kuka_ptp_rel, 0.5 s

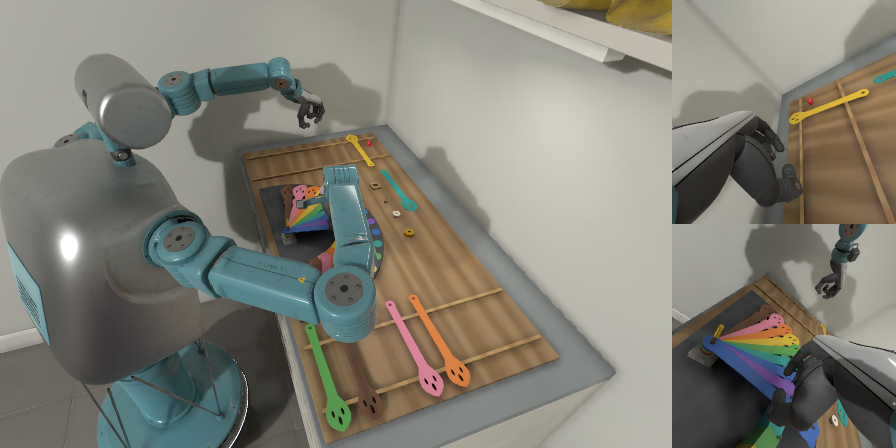R joints 122 77 -94 126 96 -58 0, 490 -251 75, 2 -1 -100, 66 75 0, 13, tips 17 27 106, 17 67 108, 7 43 73. L joints 121 7 -95 49 76 -69 46, 757 73 122, 0 0 -100, -100 -1 0, 13, tips 17 -27 106, 17 -67 108, 6 -43 74. Torso joints 124. Base. Camera -49 -745 719, 56 49 -67, 66 -75 1

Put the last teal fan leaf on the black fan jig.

R: PTP_REL {A1 -0.93, A2 -9.64, A3 0.31, A4 -9.57, A5 -11.81, A6 -1.84, A7 20.27}
R: GRIP(12.7)
R: SET_middle({middle_x 0.0, middle_y 0.0, middle_z 1.0})
L: PTP_REL {A1 -0.02, A2 0.03, A3 -0.01, A4 0.09, A5 -0.03, A6 0.00, A7 0.07}
L: GRIP(12.9)
